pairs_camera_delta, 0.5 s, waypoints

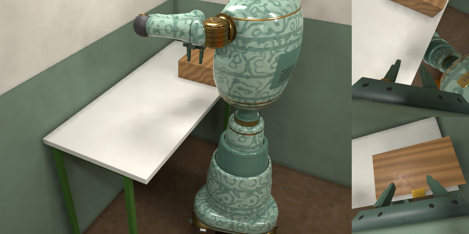R 289 -481 2132, -46 55 70, 48 -51 72, 82. L 93 -280 1877, 0 82 57, 92 23 -32, 50. Base. Camera 1075, 0 -82 -57

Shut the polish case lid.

R: position x=-6 y=-8 z=-5 rotation rx=-0.8 ry=+0.8 rz=-1.1 | L: position x=+0 y=+0 z=+0 rotation rx=+0.0 ry=+0.1 rz=+0.0 | base forward=+0 left=+0 turn_left=+0.0
